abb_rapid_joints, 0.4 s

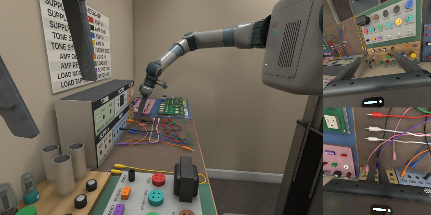R joints 91 50 -120 102 -114 51 -116, 653 -337 55, 31 0 -95, 2 100 0, 10. L joints 122 58 -126 91 -57 73 -162, 616 383 314, 3 -33 -94, 9 94 -33, 128. Torso joints 764. Base. Camera 463 610 367, 6 -96 -28, -100 -8 3
T_ROB_R: MoveAbsJ [91.2,50.2,-120.4,101.8,-114.4,51.4,-115.6], vmax, fine, tool0;
T_ROB_R: g_MoveTo 10.2;
T_ROB_L: MoveAbsJ [122.2,58.2,-125.5,90.9,-56.6,73.0,-161.9], vmax, fine, tool0;
T_ROB_L: g_MoveTo 128.0;
Set_torso [763.6];
Set_base [0.0,0.0,0.0];

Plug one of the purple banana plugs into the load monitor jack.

T_ROB_R: MoveAbsJ [91.2,50.2,-120.5,101.6,-114.8,51.4,-116.0], vmax, fine, tool0;
T_ROB_R: g_MoveTo 0.0;
